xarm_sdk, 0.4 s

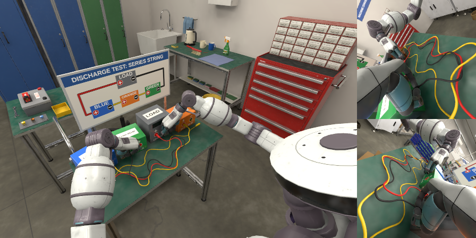R 848 -125 844, 31 -1 -95, 5 100 0, 0, tips 26 45 133, 29 69 136, 9 56 78. L 851 138 844, 36 -5 -93, 14 99 0, 0, tips 29 -44 133, 28 -70 135, 9 -56 79. Base. Camera 208 376 1571, 58 -54 -61, -67 -74 1
right.set_servo_cartesian([848.1, -124.6, 844.5, 180.0, 18.0, 177.2])
right.set_gripper_position(0)
right.move_thumb(25.8, 45.5, 133.3)
right.move_index(28.9, 69.1, 136.3)
right.move_middle(8.7, 56.1, 78.3)
left.set_servo_cartesian([851.0, 137.8, 843.5, 180.0, 21.2, 172.0])
left.set_gripper_position(0)
left.move_thumb(28.7, -44.1, 132.6)
left.move_index(27.8, -70.2, 135.4)
left.move_middle(8.8, -55.7, 79.0)
base.move(0.0, 0.0, 0.0)

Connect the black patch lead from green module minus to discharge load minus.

right.set_servo_cartesian([848.4, -124.2, 844.7, 180.0, 18.1, 177.3])
right.move_thumb(26.9, 63.5, 123.3)
right.move_index(30.5, 51.2, 124.9)
right.move_middle(8.7, 56.1, 78.1)
left.set_servo_cartesian([858.8, 138.1, 842.0, 180.0, 21.2, 172.2])
left.set_gripper_position(3)
left.move_thumb(26.5, -60.9, 123.8)
left.move_index(30.7, -53.7, 125.5)
left.move_middle(8.9, -55.3, 79.2)
